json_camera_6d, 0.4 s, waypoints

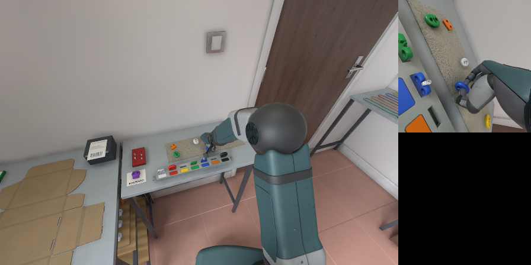R 57 80 879, 24 58 78, -56 -57 60, 1, tips 18 34 107, 18 57 108, 6 43 67. Base. Head 7 44. Camera 683, 0 -72 -69
{"arm": {"position": [0.057, 0.080, 0.879], "rotation": [-0.791, 0.582, -0.187, -0.562, -0.573, 0.597], "gripper": 0.001, "thumb": [0.018, 0.034, 0.107], "index": [0.018, 0.057, 0.108], "middle": [0.006, 0.043, 0.067]}, "base": [0.000, 0.000, 0.000], "head": [0.124, 0.767]}

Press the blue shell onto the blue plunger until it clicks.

{"arm": {"position": [0.048, 0.076, 0.824], "rotation": [-0.877, 0.435, -0.202, -0.456, -0.624, 0.635], "gripper": 0.000, "thumb": [0.018, 0.038, 0.105], "index": [0.019, 0.051, 0.106], "middle": [0.006, 0.044, 0.064]}, "base": [0.000, 0.000, 0.000], "head": [0.125, 0.767]}
